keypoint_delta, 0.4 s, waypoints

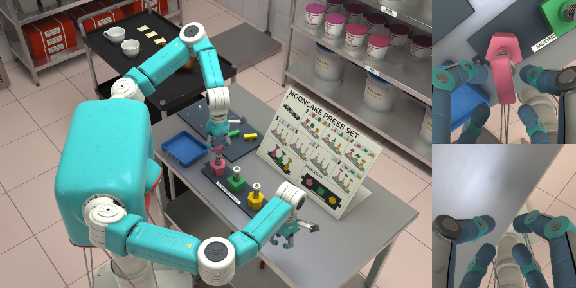R 199 1236 812, -1 100 0, -92 -1 -39, 27, tips 0 -20 123, 20 0 123, 0 20 123, -20 0 123. L 0 1177 1179, -1 100 0, 76 1 -66, 43, tips 0 28 123, 28 0 123, 0 -28 123, -29 0 123. Base. Camera 1339, 0 71 71, 100 1 0

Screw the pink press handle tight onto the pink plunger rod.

R500500500504501502496501499t500500500i500500500m500500500r500500500 L500517500509499505491499496t500501500i499500500m500500500r500500500 B500500500
